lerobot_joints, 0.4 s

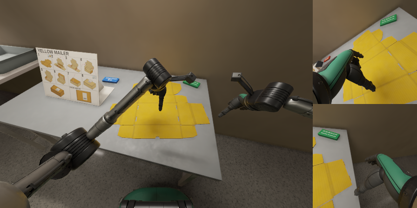R joints 39 85 -39 129 45 -73 105, 473 -332 892, 19 25 -95, 66 -75 -7, 96, tips 15 -12 123, 21 106 124, 4 106 125, -13 107 122, -28 104 102. L joints 54 9 -47 108 12 -106 51, 508 -17 926, 0 0 -100, -100 -1 0, 72, tips 15 12 123, 15 -105 124, 6 -44 74, -10 -40 66, -21 -38 60. Torso joints 220. Base. Head 0 38. Camera 152 0 1270, 68 0 -73, 0 -100 0
{"right_j1.pos": 38.8, "right_j2.pos": 85.0, "right_j3.pos": -39.5, "right_j4.pos": 129.3, "right_j5.pos": 45.1, "right_j6.pos": -72.9, "right_j7.pos": 105.0, "right_grip.pos": 100, "right_thumb_x.pos": 15.0, "right_thumb_y.pos": -12.1, "right_thumb_z.pos": 123.1, "right_index_x.pos": 21.1, "right_index_y.pos": 105.7, "right_index_z.pos": 124.2, "right_middle_x.pos": 4.0, "right_middle_y.pos": 106.4, "right_middle_z.pos": 125.3, "right_ring_x.pos": -12.5, "right_ring_y.pos": 106.7, "right_ring_z.pos": 121.6, "right_little_x.pos": -28.2, "right_little_y.pos": 104.4, "right_little_z.pos": 102.2, "left_j1.pos": 53.5, "left_j2.pos": 8.5, "left_j3.pos": -47.4, "left_j4.pos": 107.6, "left_j5.pos": 12.0, "left_j6.pos": -106.5, "left_j7.pos": 50.8, "left_grip.pos": 75, "left_thumb_x.pos": 15.2, "left_thumb_y.pos": 12.3, "left_thumb_z.pos": 123.0, "left_index_x.pos": 15.4, "left_index_y.pos": -105.4, "left_index_z.pos": 123.8, "left_middle_x.pos": 6.1, "left_middle_y.pos": -43.6, "left_middle_z.pos": 74.1, "left_ring_x.pos": -10.1, "left_ring_y.pos": -39.9, "left_ring_z.pos": 66.3, "left_little_x.pos": -21.5, "left_little_y.pos": -38.5, "left_little_z.pos": 60.4, "t1.pos": 220.3, "forward.pos": 0.0, "left.pos": 0.0, "turn_left.pos": 0.0, "pan.pos": 0.0, "tilt.pos": 38.0}

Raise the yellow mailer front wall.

{"right_j1.pos": 39.7, "right_j2.pos": 76.3, "right_j3.pos": -35.1, "right_j4.pos": 122.6, "right_j5.pos": 55.6, "right_j6.pos": -73.6, "right_j7.pos": 66.6, "right_grip.pos": 100, "right_thumb_x.pos": 14.9, "right_thumb_y.pos": -12.0, "right_thumb_z.pos": 123.1, "right_index_x.pos": 21.1, "right_index_y.pos": 105.6, "right_index_z.pos": 124.2, "right_middle_x.pos": 3.9, "right_middle_y.pos": 106.3, "right_middle_z.pos": 125.3, "right_ring_x.pos": -12.6, "right_ring_y.pos": 106.7, "right_ring_z.pos": 121.6, "right_little_x.pos": -28.2, "right_little_y.pos": 104.3, "right_little_z.pos": 102.2, "left_j1.pos": 53.5, "left_j2.pos": 8.5, "left_j3.pos": -47.4, "left_j4.pos": 107.6, "left_j5.pos": 12.0, "left_j6.pos": -106.5, "left_j7.pos": 50.8, "left_grip.pos": 75, "left_thumb_x.pos": 15.1, "left_thumb_y.pos": 12.0, "left_thumb_z.pos": 123.1, "left_index_x.pos": 15.8, "left_index_y.pos": -105.7, "left_index_z.pos": 124.2, "left_middle_x.pos": 6.0, "left_middle_y.pos": -43.5, "left_middle_z.pos": 74.0, "left_ring_x.pos": -10.4, "left_ring_y.pos": -40.4, "left_ring_z.pos": 67.1, "left_little_x.pos": -21.2, "left_little_y.pos": -38.5, "left_little_z.pos": 60.2, "t1.pos": 220.4, "forward.pos": 0.0, "left.pos": 0.1, "turn_left.pos": 0.0, "pan.pos": 0.0, "tilt.pos": 38.0}
